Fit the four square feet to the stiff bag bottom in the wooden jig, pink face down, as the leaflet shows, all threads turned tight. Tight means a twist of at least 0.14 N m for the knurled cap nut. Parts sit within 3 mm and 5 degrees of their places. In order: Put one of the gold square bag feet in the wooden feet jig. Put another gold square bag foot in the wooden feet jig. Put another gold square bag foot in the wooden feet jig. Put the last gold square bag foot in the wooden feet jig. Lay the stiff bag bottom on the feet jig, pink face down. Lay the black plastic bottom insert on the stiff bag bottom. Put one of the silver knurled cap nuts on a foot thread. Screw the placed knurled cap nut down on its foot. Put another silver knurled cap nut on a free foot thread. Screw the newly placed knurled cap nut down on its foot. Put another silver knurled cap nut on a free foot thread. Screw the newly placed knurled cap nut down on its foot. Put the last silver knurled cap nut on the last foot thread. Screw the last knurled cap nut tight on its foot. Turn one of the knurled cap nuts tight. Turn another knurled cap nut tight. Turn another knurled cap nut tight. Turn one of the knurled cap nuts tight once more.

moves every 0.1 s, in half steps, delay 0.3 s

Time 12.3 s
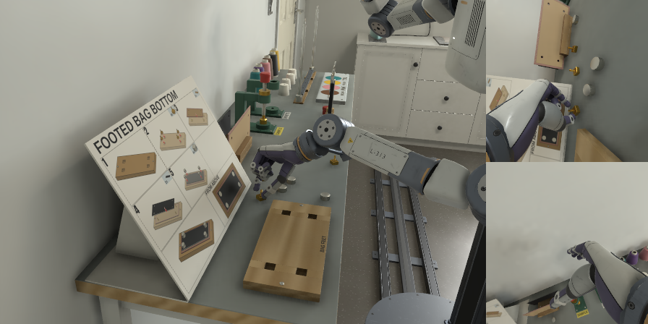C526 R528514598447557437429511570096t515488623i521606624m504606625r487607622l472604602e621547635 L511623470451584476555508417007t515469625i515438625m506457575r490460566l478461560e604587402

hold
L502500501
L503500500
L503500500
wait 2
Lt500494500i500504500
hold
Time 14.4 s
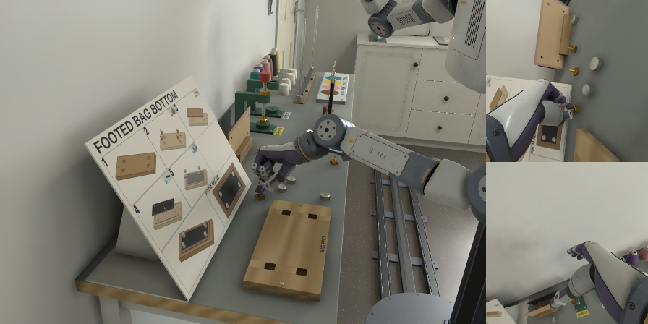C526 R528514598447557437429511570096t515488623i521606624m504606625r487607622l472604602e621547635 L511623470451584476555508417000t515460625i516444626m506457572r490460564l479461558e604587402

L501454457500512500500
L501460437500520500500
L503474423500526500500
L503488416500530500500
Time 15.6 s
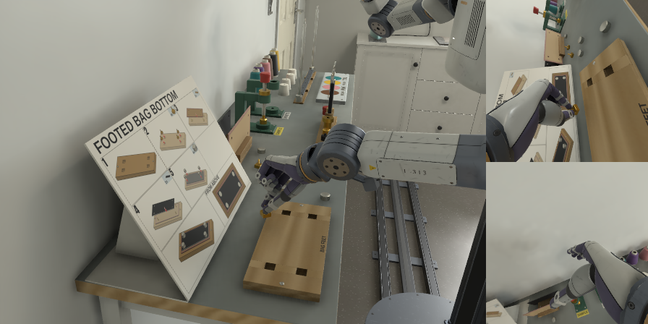C526 R528514598447557437429511570096t515488623i521606624m504606625r487607622l472604602e621547635 L512612433446584499514508401000t515460625i516444626m506457572r490460564l479461558e609556372

L500502403500538500500
L499504418500530500500t499497499m500500499l500500499
L499506440500522500500
L501512467500512500500
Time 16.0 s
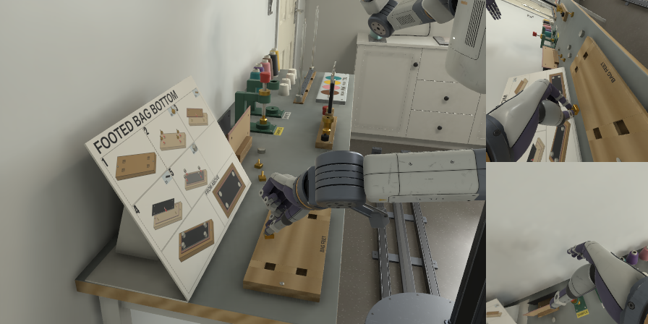C526 R528514598447557437429511570096t515488623i521606624m504606625r487607622l472604602e621547635 L513612414447584513489509401000t515460625i516444626m506457572r490460564l479461558e611555371

L502514488
L501510498
L500504500498500499500
hold
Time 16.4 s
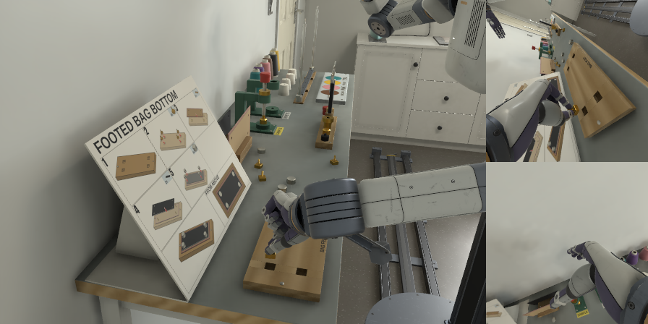C526 R527514598447557438429511570096t515488623i521606624m504606625r487607622l472604602e621547635 L513614403449583521476510404000t515460625i516444626m506457571r490460563l479461557e607557374

hold
L500502500
hold
hold
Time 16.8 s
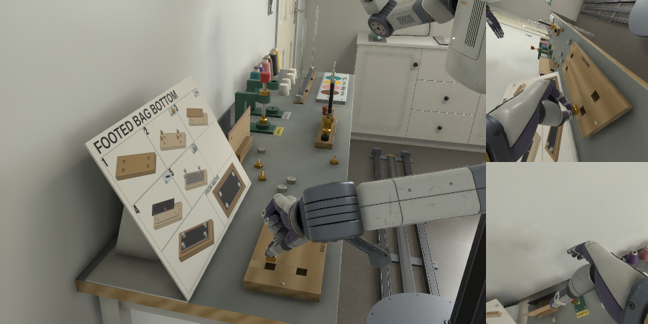C526 R528514598447557437429511570096t515488623i521606624m504606625r487607622l472604602e621547635 L513615403449584521476509403000t515460625i516444626m506457571r490460563l479461557e607557374

hold
L497504498499508492500
L495508496497516482500
L492510497497518478500
L492510497498516480500
L496508499497510488500
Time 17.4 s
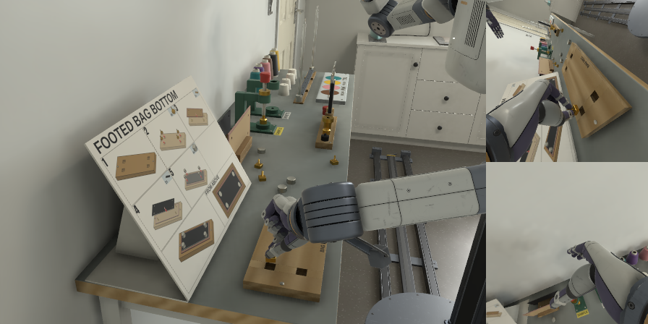C526 R528514598447557437429511570096t515488623i521606624m504606625r487607622l472604602e621547635 L513615403451585522474509404000t515460625i516444626m506457571r490460563l479461557e605558375

L500506500
L501506498
L500504500
hold
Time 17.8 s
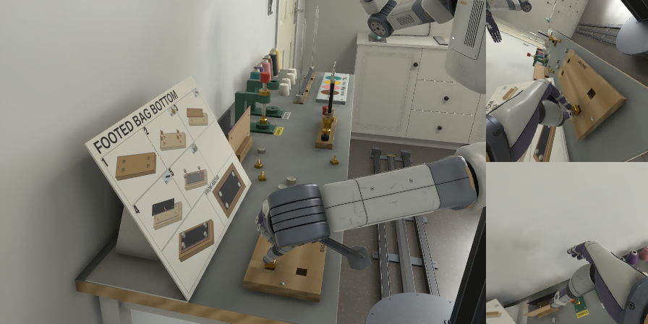C526 R527514598447557438429511570096t515488623i521606624m504606625r487607622l472604602e621547635 L512617403465590525465512407000t515460625i516444626m506457571r490460563l479461557e594558381

L496502502
L496502502
L498502503
L499502502500500503500
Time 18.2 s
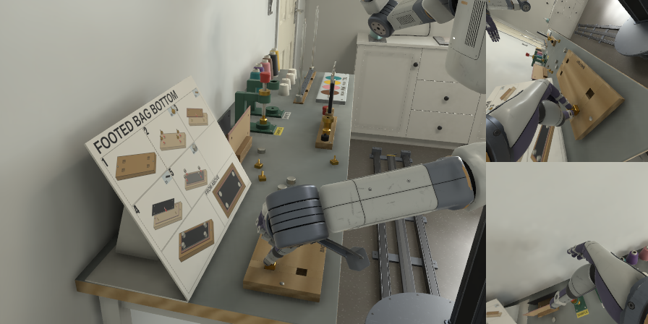C526 R528514598447557438429511570096t515488623i521606624m504606625r487607622l472604602e621547635 L513618402466591524465512407000t515460625i516444626m506457571r490460563l479461557e594558382

L499502502502500504500
L503502500503500512500
L507502498505500519500
L509504495505500519500e532500479
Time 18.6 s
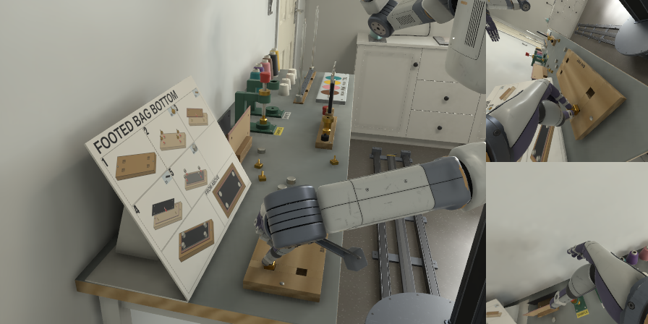C526 R528514598447557437429511570096t515488623i521606624m504606625r487607622l472604602e621547635 L512619403465591524465511407000t515460625i516444626m506457571r490460563l479461557e593559382

L508502496506500515500
L504502498504500508500
hold
hold
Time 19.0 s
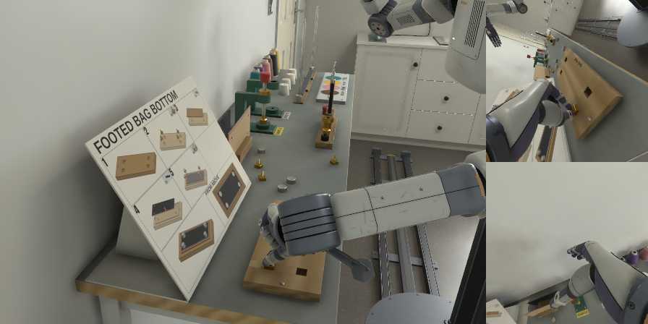C526 R528514598447557437429511570096t515488623i521606624m504606625r487607622l472604602e621547635 L512619403456585527464510407000t514460625i516444626m506457571r490460563l479461557e598560379

hold
hold
L500502500t500499499i500502499
L500504500t499500500i500501500
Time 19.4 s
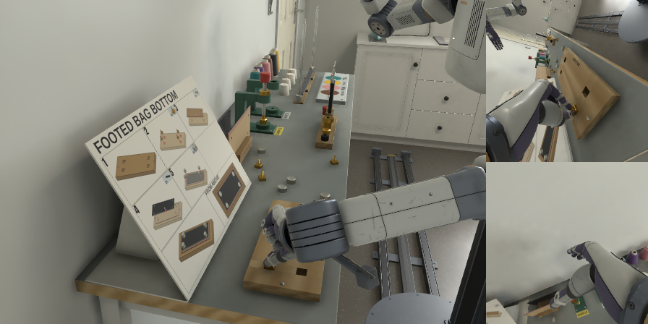C526 R527514598447557437429511570096t515488623i521606624m504606625r487607622l472604602e621547635 L513619402452583528463510408000t514460625i516444626m506457571r490460563l479461557e600560379

L500506500t500502500i500498500
Lt500504500i499495500
Lt500509500i499491500m500500501r500500501l500500501
Li499494500m500500502r500500502l500500502
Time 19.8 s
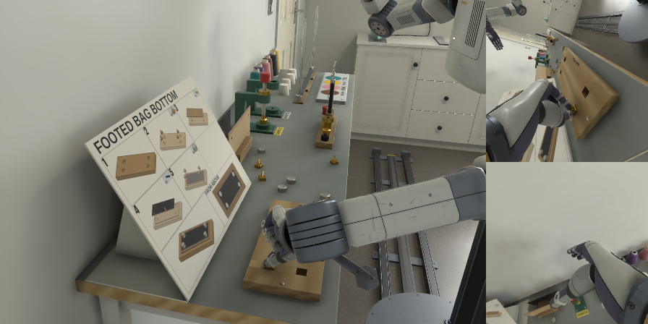C526 R528514598447557437429511570096t515488623i521606624m504606625r487607622l472604602e621547635 L513620402452583528463510408000t514461625i516444626m506457571r490460563l479461557e600560379

Lt501505500m500500502
Lm500500502r500500502
L502496501l500500501
L503490500m500500501
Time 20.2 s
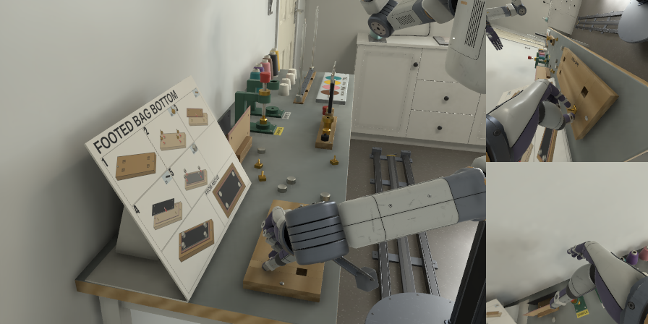C526 R528514598447557437429511570096t515488623i521606624m504606625r487607622l472604602e621547635 L513620402453583528463510408006t514468625i515437626m506457572r490460564l478461558e600560379

L503484500
L503480500
L503482500i500501500
L501488498
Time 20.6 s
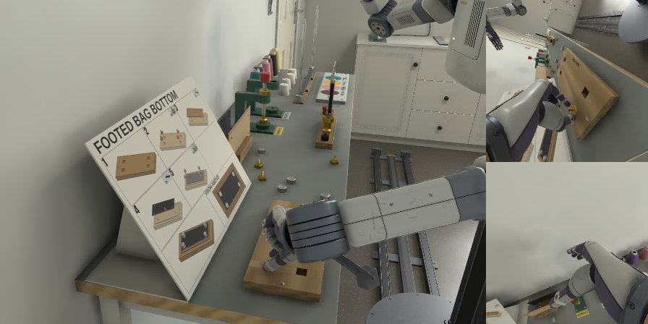C526 R527514598447557437429511570096t515488623i521606624m504606625r487607622l472604602e621547635 L513619402453583528463510408008t515470625i515437626m506457574r490460566l478461559e600560378

L500494500
L500496500
hold
hold
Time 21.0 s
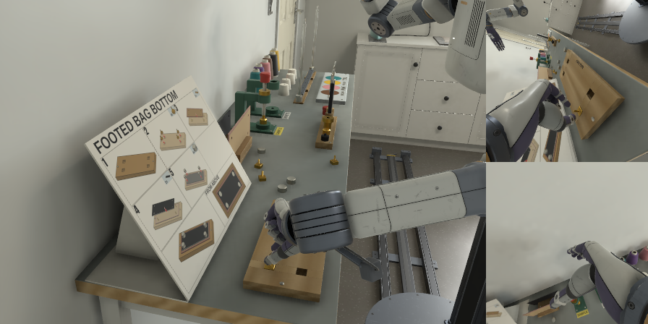C526 R528514598447557437429511570096t515488623i521606624m504606625r487607622l472604602e621547635 L514616402453583528463510408008t515470625i515437626m506457574r490460566l478461559e602558377

hold
L499488504
L498476512500498500500
L500474536499494502500
L503482564499490502500
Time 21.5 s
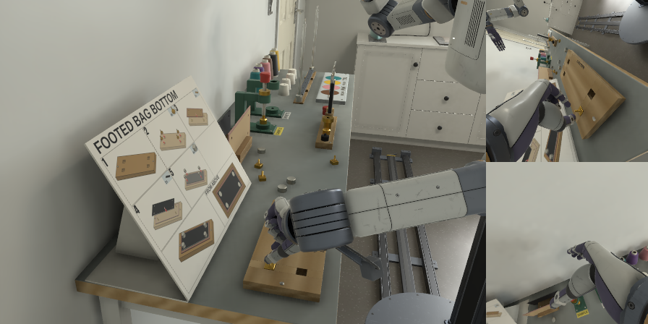C526 R528514598447557437429511570096t515488623i521606624m504606625r487607622l472604602e621547635 L514615402453583528463510408008t515470625i515438626m506457574r490460566l478461559e602558377

L503490589500484500500
L501496605500480500500e515502494
L501500608500480500500e506502499
L500500602500482500500e499506504
